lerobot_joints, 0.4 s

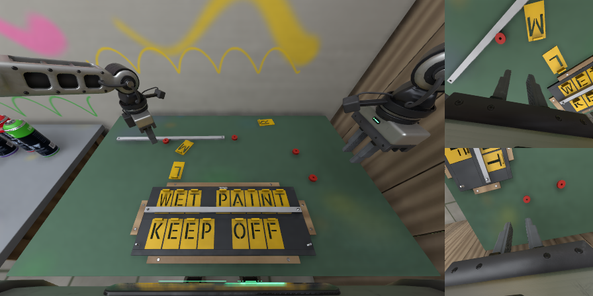R joints 98 79 -93 121 -86 93 -48, 351 -333 196, 0 0 -100, 100 0 0, 26. L joints 103 43 -121 89 -79 69 -13, 492 253 111, -1 1 -100, -80 -60 0, 31. Torso joints 484. Base. Head 0 50. Camera 117 0 493, 65 0 -76, 0 -100 0
{"right_j1.pos": 98.3, "right_j2.pos": 79.3, "right_j3.pos": -93.5, "right_j4.pos": 121.5, "right_j5.pos": -86.4, "right_j6.pos": 93.4, "right_j7.pos": -47.6, "right_grip.pos": 23, "left_j1.pos": 103.3, "left_j2.pos": 43.2, "left_j3.pos": -120.8, "left_j4.pos": 88.6, "left_j5.pos": -79.1, "left_j6.pos": 69.4, "left_j7.pos": -12.7, "left_grip.pos": 28, "t1.pos": 483.7, "forward.pos": 0.0, "left.pos": 0.0, "turn_left.pos": 0.0, "pan.pos": -0.1, "tilt.pos": 49.7}

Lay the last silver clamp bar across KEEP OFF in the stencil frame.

{"right_j1.pos": 98.3, "right_j2.pos": 79.3, "right_j3.pos": -93.5, "right_j4.pos": 121.5, "right_j5.pos": -86.4, "right_j6.pos": 93.3, "right_j7.pos": -47.6, "right_grip.pos": 23, "left_j1.pos": 89.9, "left_j2.pos": 25.0, "left_j3.pos": -115.0, "left_j4.pos": 57.8, "left_j5.pos": -76.2, "left_j6.pos": 68.8, "left_j7.pos": -52.8, "left_grip.pos": 28, "t1.pos": 483.8, "forward.pos": 0.1, "left.pos": 0.0, "turn_left.pos": 0.0, "pan.pos": -0.1, "tilt.pos": 49.7}
